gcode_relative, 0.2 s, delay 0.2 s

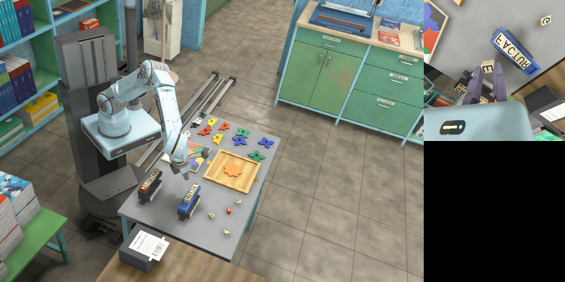R 656 -10 133, 6 27 -96, 99 -17 2, 20. Base. Camera 1369 -629 1140, -53 54 -65, 64 76 11

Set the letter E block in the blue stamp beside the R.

G91 G1 X19.8 Y-18.3 Z8.8 A0.2 B-0.2 C9.0 S12.1
